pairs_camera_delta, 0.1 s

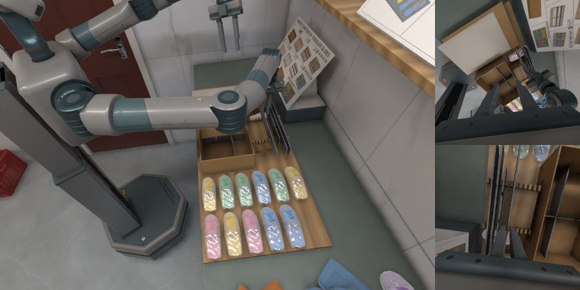R 217 -153 995, 9 64 76, -99 12 1, 13. L 58 -414 923, 18 88 45, 92 1 -39, 48. Base. Camera 1631, -8 -64 -76

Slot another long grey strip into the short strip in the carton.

R: position x=+1 y=+10 z=+12 rotation rx=+0.0 ry=+0.0 rz=-0.1 | L: position x=+0 y=+0 z=+0 | base forward=+0 left=+0 turn_left=+0.0
